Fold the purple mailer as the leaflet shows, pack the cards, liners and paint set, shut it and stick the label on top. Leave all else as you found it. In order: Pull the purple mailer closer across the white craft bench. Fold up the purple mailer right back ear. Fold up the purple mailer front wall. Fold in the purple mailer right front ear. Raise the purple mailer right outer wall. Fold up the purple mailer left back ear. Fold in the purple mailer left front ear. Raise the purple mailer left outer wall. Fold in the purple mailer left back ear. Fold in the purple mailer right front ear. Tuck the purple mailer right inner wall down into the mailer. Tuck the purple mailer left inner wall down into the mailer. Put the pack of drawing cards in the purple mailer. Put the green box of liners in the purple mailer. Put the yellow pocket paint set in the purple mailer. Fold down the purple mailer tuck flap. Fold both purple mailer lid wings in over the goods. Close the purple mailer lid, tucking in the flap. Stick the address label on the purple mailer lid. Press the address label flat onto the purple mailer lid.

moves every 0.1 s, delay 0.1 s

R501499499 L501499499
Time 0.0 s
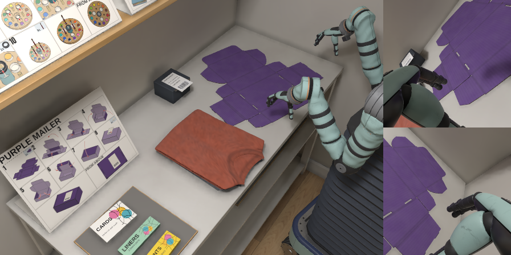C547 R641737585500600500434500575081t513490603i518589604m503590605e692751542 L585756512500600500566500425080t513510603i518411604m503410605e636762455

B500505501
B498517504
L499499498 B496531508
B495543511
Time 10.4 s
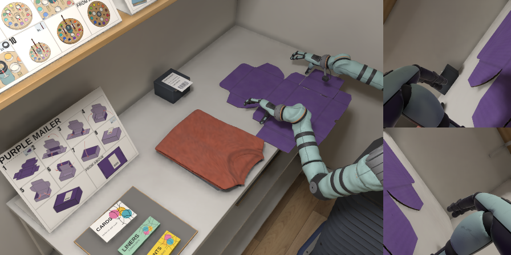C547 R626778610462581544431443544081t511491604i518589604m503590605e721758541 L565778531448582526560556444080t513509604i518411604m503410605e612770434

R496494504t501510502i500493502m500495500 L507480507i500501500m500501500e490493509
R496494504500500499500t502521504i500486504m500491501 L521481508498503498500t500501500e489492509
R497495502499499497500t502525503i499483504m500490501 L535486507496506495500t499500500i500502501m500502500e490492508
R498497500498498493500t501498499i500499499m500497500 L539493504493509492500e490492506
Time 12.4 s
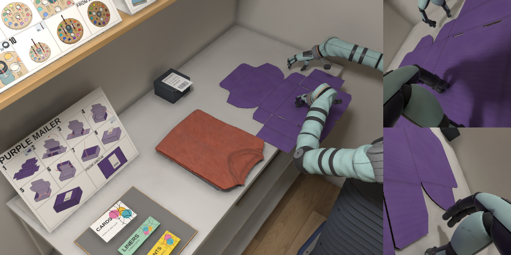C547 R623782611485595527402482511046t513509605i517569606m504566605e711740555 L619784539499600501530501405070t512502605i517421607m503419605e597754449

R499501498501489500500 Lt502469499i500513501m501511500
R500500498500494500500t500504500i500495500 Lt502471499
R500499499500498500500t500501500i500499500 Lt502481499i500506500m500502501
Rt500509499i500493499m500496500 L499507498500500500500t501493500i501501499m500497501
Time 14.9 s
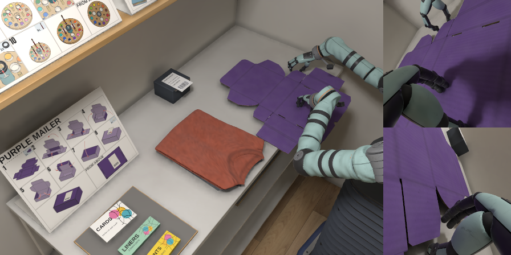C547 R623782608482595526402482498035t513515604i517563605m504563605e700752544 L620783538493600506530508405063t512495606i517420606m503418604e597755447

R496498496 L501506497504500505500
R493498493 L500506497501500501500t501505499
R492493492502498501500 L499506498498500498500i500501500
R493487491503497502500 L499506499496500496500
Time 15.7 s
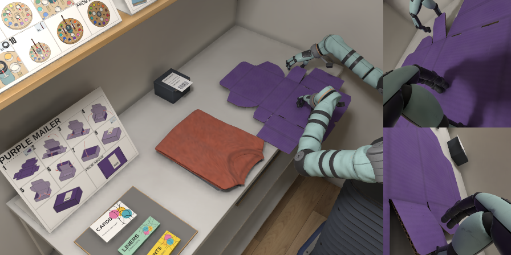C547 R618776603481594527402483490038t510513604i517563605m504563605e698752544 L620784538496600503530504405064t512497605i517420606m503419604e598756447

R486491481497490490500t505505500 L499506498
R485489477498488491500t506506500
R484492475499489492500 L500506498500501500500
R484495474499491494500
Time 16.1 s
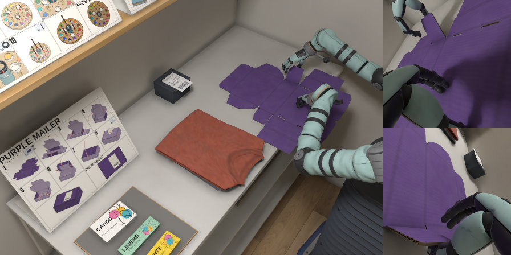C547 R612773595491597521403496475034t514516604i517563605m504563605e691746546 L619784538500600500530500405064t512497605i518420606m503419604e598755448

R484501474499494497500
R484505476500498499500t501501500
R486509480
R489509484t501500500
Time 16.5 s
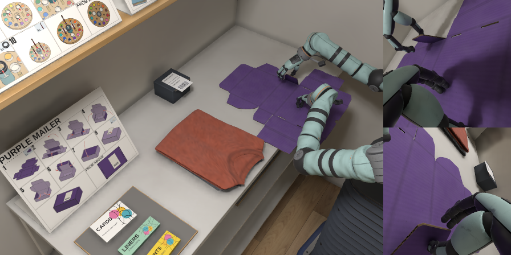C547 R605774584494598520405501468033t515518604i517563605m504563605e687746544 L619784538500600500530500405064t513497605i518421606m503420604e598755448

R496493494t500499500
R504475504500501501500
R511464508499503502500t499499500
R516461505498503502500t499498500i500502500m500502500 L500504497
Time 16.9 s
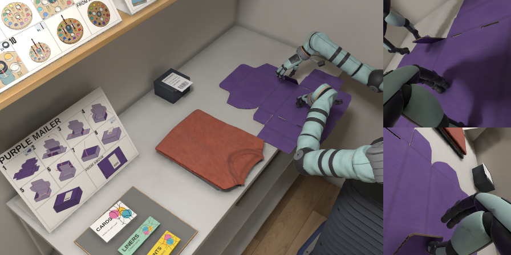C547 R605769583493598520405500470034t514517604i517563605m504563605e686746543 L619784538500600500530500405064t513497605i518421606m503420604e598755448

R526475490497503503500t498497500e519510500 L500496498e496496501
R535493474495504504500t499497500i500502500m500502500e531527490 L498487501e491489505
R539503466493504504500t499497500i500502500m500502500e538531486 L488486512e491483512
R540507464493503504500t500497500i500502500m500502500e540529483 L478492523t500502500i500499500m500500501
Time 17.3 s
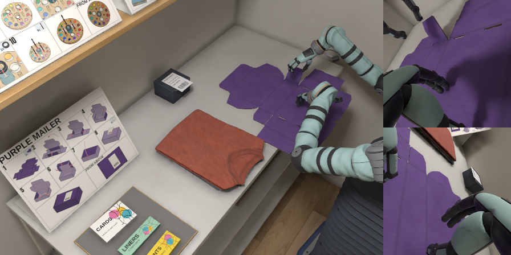C547 R617761577489598516403493475039t513514604i517565605m504565605e696751544 L618781539500600500530500404067t513500605i518420606m503420605e596753449

R539509464493503504500t500497500i500503500m500502500e540527480 L477499524
R539509465492504504500m500502500e540524477 L481505519
R539509464492504504500t500497500i500503500m500503500e540522474 L489512510
R538509463492503504500e539520469 L497516502
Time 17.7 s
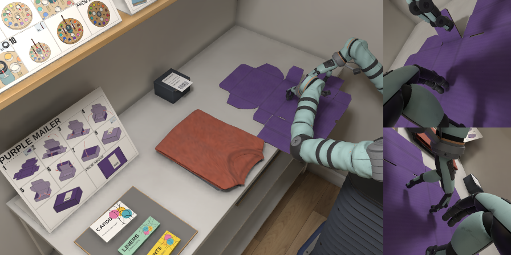C547 R634765561482598507403484483044t513511604i517568605m504568605e714763535 L609782549500600499530499405069t513502605i518419606m503420606e594746455

R537511463493503506500t500497500i500502500m500503500e538520461 L500510498
R535513463494504508500e537520451 Lm500499501
R528515466495505511500m500501500e528520438
R520516469496505515500e520517428 Lt500502499
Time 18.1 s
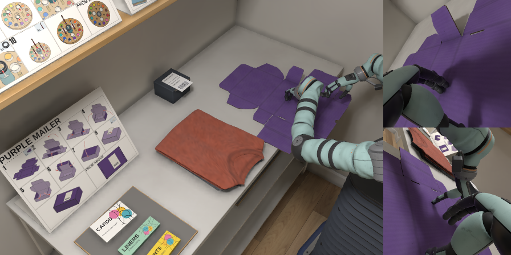C547 R650770545471596500405471490049t513509605i517570605m503571605e731772517 L609784549500600501530501405069t512501605i518419606m503419605e595746455

R515518471498506517500e522508429 Lm501499501
R512520475499506517500e525499437
R508524485499505517500e522494451
R503528495500505516500e516493469
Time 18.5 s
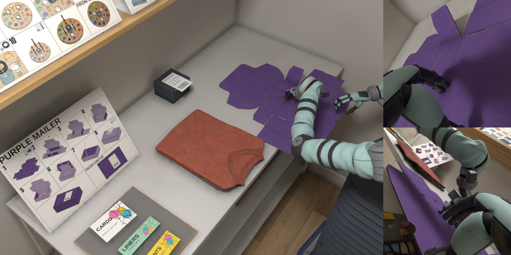C547 R656778534447585501415447499050t513508604i517570605m503571605e741776487 L609784549500600501530501405069t513501604i518419606m503420605e595746455

R493520506500504511500e508497494 Lt500502500
R484507513500502505500e500501516
R485494512500501501500e502501523
R490484508500501499500e506499523 Lm500499502
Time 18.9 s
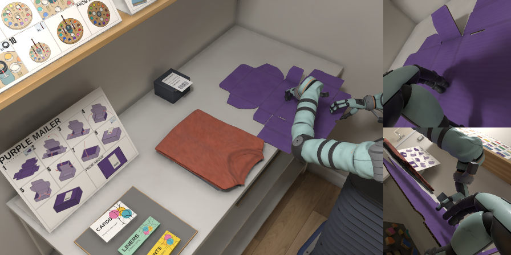C547 R652784537436577503423436503050t513508604i517570605m503571605e745775483 L609784549500600501530501405069t513502604i518419606m504420605e595746455

R492477505500501497500e503499522
R490473505500501495500t497504500 L500509498
R484473509500501492500t496507500
R477474515499502489500t496509500
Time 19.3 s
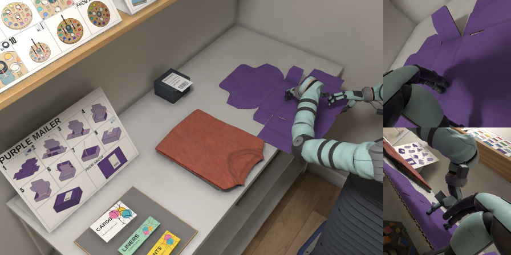C547 R648775539441581504420441505056t515502604i517570605m503571605e746775492 L609784549499600501530501405069t512501605i518419606m503419605e595746455

R471480520499502487500t496510500e467500548 Lt501503500
R467488523499502486500t496511500e461496548
R467499523499502484500t495511500e461492544 Lm501499501
R470509521499501483500t495511500e463490538 Lt501504499
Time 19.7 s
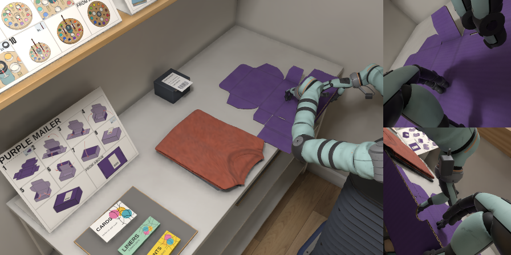C547 R637769547458591504410458509053t514505604i517570605m503571605e733774512 L609784549499600501530501405069t513501605i518419606m503420605e595746455

R476514516499500484500t496509500 Lm501498501
R484512511500500486500t496508500
R497499504500498488500
R510486499500494490500
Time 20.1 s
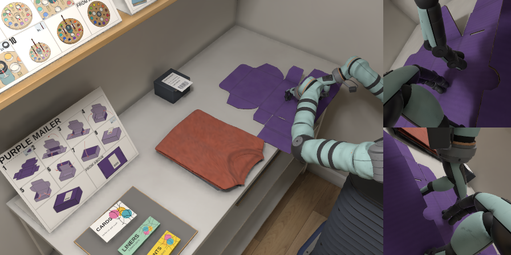C547 R629774553481598502402481509050t514508605i517570605m503571605e720770526 L609784549499600501530501405069t513501604i518419606m504420605e595746455

R523479499500492491500
R533478502500491492500t497503500i500501500m500501500
R539482507500491493500t498501500e527481519
R543489511499492495500t499499500e531484511 Lt500503500
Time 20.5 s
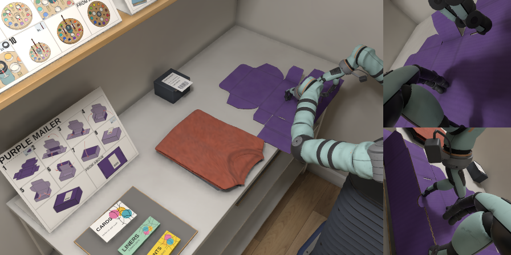C547 R641766553493600501400493497044t510514605i517570605m503571605e725762536 L609784549499600501530501405070t513502604i518419606m504420605e595746455

R545497515499494497500t500496500i500502500m500501500e535489502 Lm501497502
R544502519t503495500i501500500m500499500e534494495
R538503517500498499500t503492500i500502500m500502500e528495493
R530503513500498499500e521496494 Lt499503499m501496501
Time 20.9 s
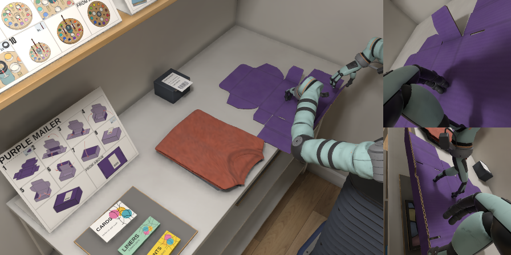C547 R660765560496600500401496490048t511511605i518571605m503571605e739758537 L609784549499600501530502405069t513502605i518419606m504420605e595746455

R517501508
hold
hold
hold
hold
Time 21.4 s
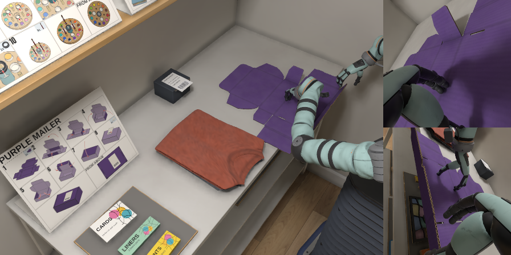C547 R666766563497600500401497489055t512506605i518573605m503573605e745757536 L609784549499600501530502405070t513502604i518419606m504420605e595746455

R496511503 Lm500496501
R493523506500499500500
R490527509 Lm501495501
R487526511500501501500e481514491
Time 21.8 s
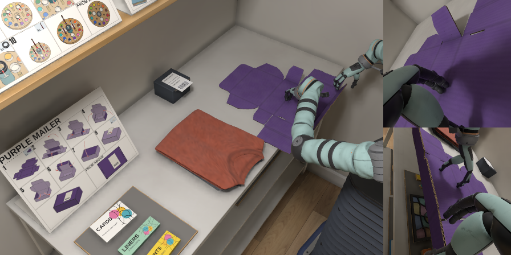C547 R664773565497600500401497488055t512506605i518573605m503573605e743759534 L609784549499600501530502405070t513502604i518419606m503420605e595746455

R485517513500504502500e480512493
R483507515500505502500e480507499
R479497514500504502500
R476491512
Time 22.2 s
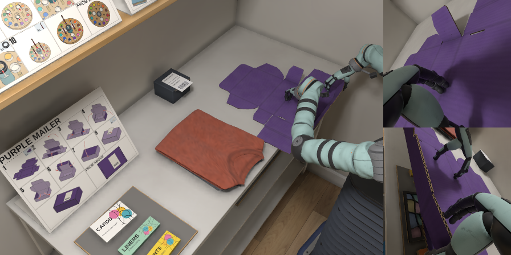C547 R657779571494600499400494493055t513505605i518573605m503573605e735763532 L609784549499600501530502405070t513502604i518419606m503420605e595746455

R470488505 Lt499503500
R466487497
R467490488
R470493480e479504497 Lm501494501
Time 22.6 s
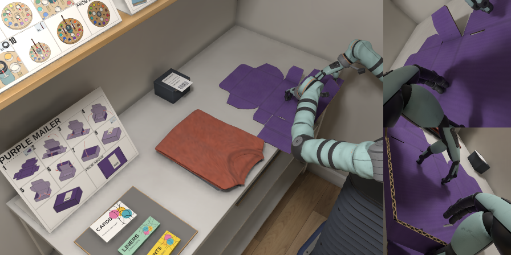C547 R644775572494600499400494494056t512505604i518573605m503573605e725761537 L609784549499600501530501405070t513502605i518419606m503420605e595746455

R477497474t501501500
R484501471
R491504472t501502500
R497504478t501502500
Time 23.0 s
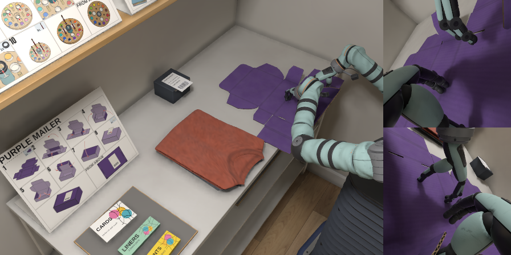C547 R635775560493600499400493494056t512504604i518573605m503573605e719763535 L609784549499600501530501405069t513502605i518419606m503420605e595746455

R501500500t501502500
R505496522500500500500e499494508 Lm501494501
R515496534e504492511 Lt499504499
R524498537501499500500t501502500i500499500m500499500e511491511
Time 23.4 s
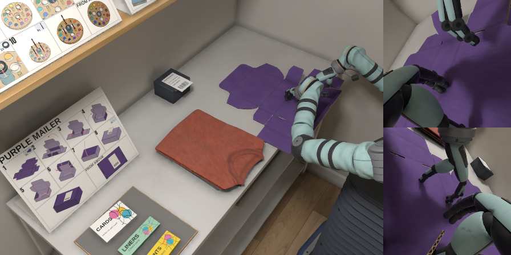C547 R637774563493600500400493494054t513506604i518573605m503573605e719764535 L609784549500600501530501405069t513502605i518419606m504420605e595746455

R528499536503495499500t500501500e514490511
R527499533506490499500t500502500i500498500m500498500e512489512
R524498530509487499500t500504500i500497500e509488512
R522497527510485498500t500502500m500498500e506488511 Lm501493501
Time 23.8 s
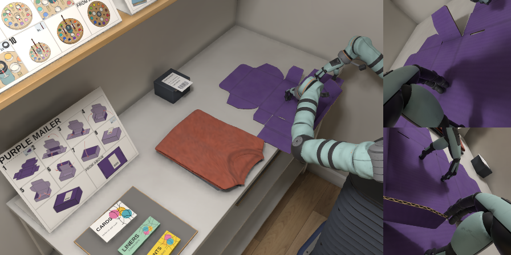C547 R648774579493600505402494483052t513508604i517572605m503572605e724759540 L609784549499600501530501405070t513502605i518419606m503420605e595746455

R521498522510485499500t500504500i500497500e506491507
R520499516511485501500t500509500i500494500m500496500e508497502
R519501505511486503500t500501500i500499500m500499500
R518503495511487505500m500498500
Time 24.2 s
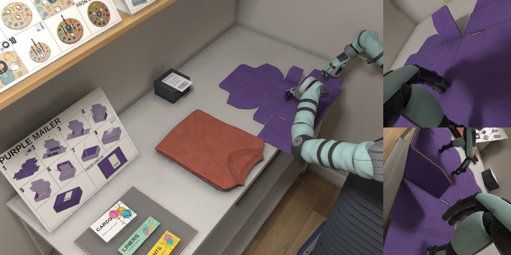C547 R658774588490598519408498460042t513514604i517567605m503569605e728756543 L609784549499600501530502405070t513502605i518419606m503420605e595746455

R518503491512488507500
R518504489512488508500i501500500m500498500
R518504489511487508500i500499500m500499500
R518504490511487507500t500501500i500499500
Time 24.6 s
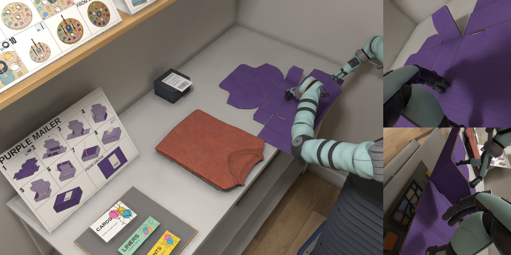C547 R666775584474591533418497443044t513511604i518568605m504568605e736761535 L609784549499600501530502405070t513502605i518419606m503420605e595746455

R517505490511488507500t500501500m500499500e510512478
R516507491511488508500m500499500
R512512491511490509500t500504500i500497500m500498500
R508518490512492511500t500501500i500499500m500499500
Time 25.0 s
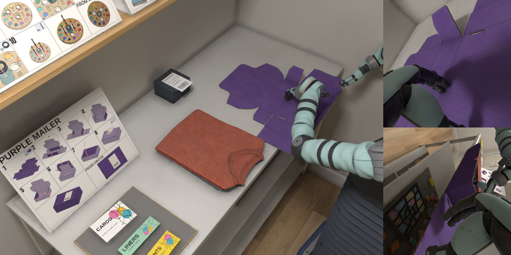C547 R673778581456579542431499428043t513512604i518567605m504567605e741766525 L609784549499600501530502405070t513502604i518419606m503420605e595746455

R505522490512494512500t500504500i500497500m500499500
R502525491512496513500t500501500i500499500 Lm500492501
R500526492512496514500t500499500i500500501e482515467
R498525493511496513500t500499500i500499500e481511474
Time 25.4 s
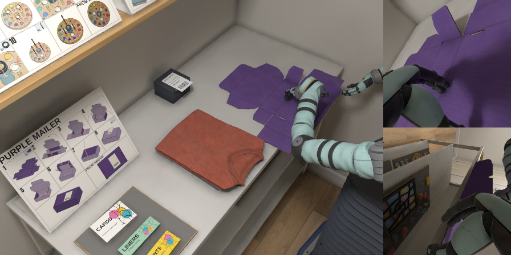C547 R674788577438560550437499422038t513515604i518565605m504566605e739773510 L609784549499600501530502405070t513502604i518419606m503419605e595746455

R490517502508497508500i500499500m500499500e481506491
R480507511504498504500t500501500m500498500
R478500514t500504500i500497500m500499500
R481494513500501500500t500501500i500499500m500498500
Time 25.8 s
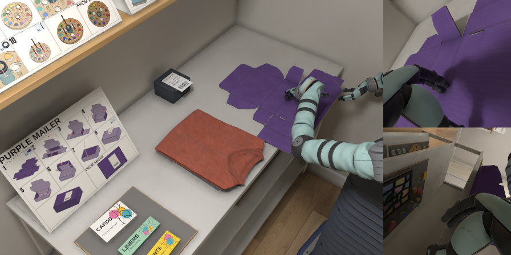C547 R668794579429547552441500419038t513514604i518564605m504565605e730776506 L609784549499600502530502405070t512502604i518419606m503419605e595746455

R489487507499502499500t500504500i500497500 Lm501493501
R496483502498503499500t499500500i500501500m499500500 Lt500503500
R498481501498503500500m499499500 Lm501493500
R498480500497502500500i500501500m499499500 Lm502493500
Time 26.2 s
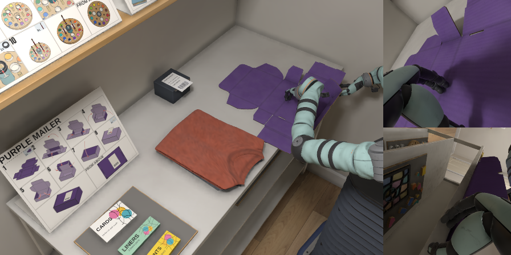C547 R665789581431549554438499421034t513517604i518562605m504564605e728776509 L609784549499600502530502405070t513502605i518419606m503419606e595746455

R498481498492501501500m499498500e503497507
R496483497487500503500t500501500i500498500m499498500
R495485496484500505500t501504500i500497500 Lt499504499
R494485494482500505500t501509499i500494499m499499500
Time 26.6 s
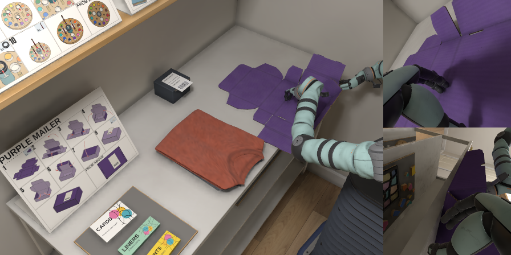C547 R664782580430554547438487423033t512516604i518562605m504561605e729774512 L609784549499600501530501405070t513502605i518419606m503419605e595746455

R492486493481500503500t500501500i500499500m499500500 Lt499504498
R490488493481500501500 Lm502494500
R491489493481500501500
R491490492481499500500t500499500 Lm502495501
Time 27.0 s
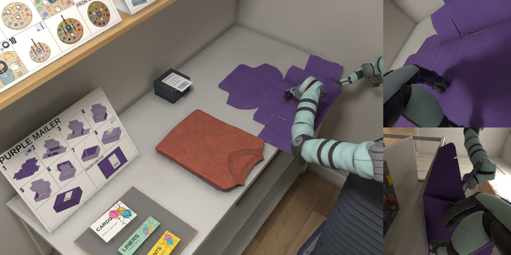C547 R660777577428562531439464430029t513519604i518560605m503560605e732772517 L609784549499600501530501405071t513502604i518419606m503418605e595746455

R489491491482498498500
R486491491483498496500i500499500
R487493492486498495500m500500501
R494496495493499497500
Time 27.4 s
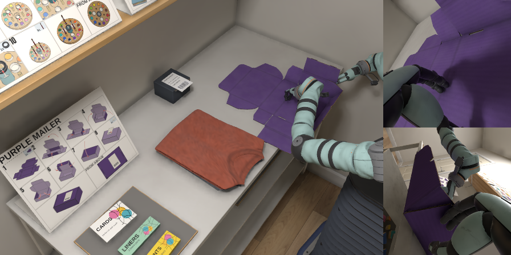C547 R656773572430571511438448440029t513519604i518560605m503560605e732770522 L609784549499600501530501405071t513503604i518419606m503418605e595746455

R498498498498500499500 Lt498502500
Ri500502500m500500499e496502499 Lm502495502
Rm500500499 Lm502496502
Ri500503500
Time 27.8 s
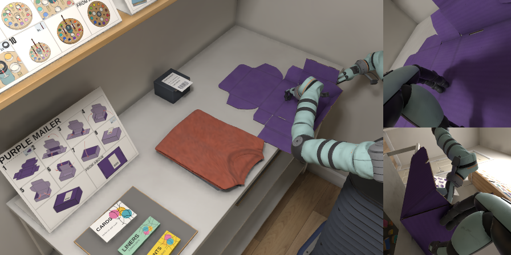C547 R655773572432572508438447442028t513519604i517558605m503560605e732769523 L609784549499600501530502405071t513502604i518419606m503418605e595746455

L499499500500500500500
Ri501504500
Lt500499501m501498500
Ri500500501 Lt501498501m500501500
